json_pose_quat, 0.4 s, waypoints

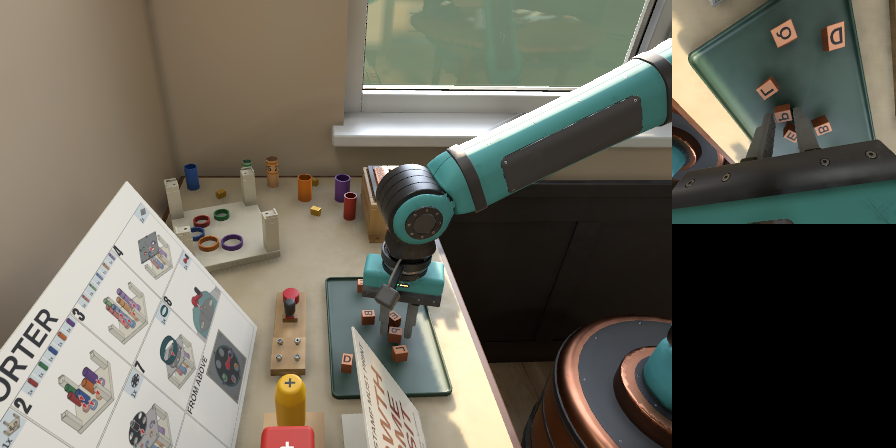R 728 71 26, 0 0 -100, 97 -23 0, 26. Camera 871 588 572, -7 -82 -56, -100 6 3
{"arm": {"position": [0.728, 0.071, 0.026], "rotation": [0.001, -0.785, -0.619, 0.000], "gripper": 0.026}}

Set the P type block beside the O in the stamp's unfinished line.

{"arm": {"position": [0.729, 0.071, 0.032], "gripper": 0.000}}
